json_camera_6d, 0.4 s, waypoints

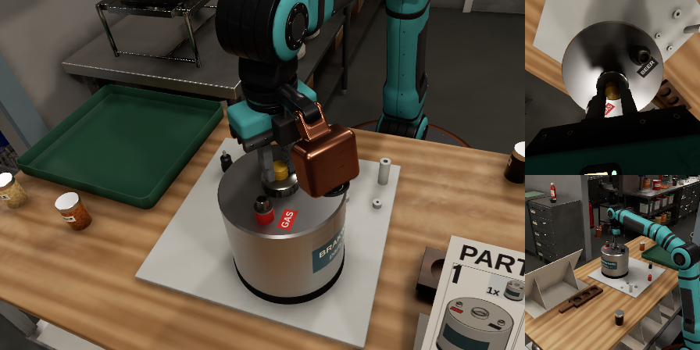R 24 -11 601, 11 71 70, 87 -41 28, 24. Base. Camera 652, -11 -71 -70
{"arm": {"position": [0.024, -0.011, 0.601], "rotation": [-0.487, -0.574, 0.659, 0.867, -0.411, 0.282], "gripper": 0.024}, "base": [0.000, 0.000, 0.000]}

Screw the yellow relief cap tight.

{"arm": {"position": [0.025, -0.011, 0.601], "rotation": [0.476, -0.654, 0.588, 0.872, 0.268, -0.409], "gripper": 0.000}, "base": [0.000, 0.000, 0.000]}
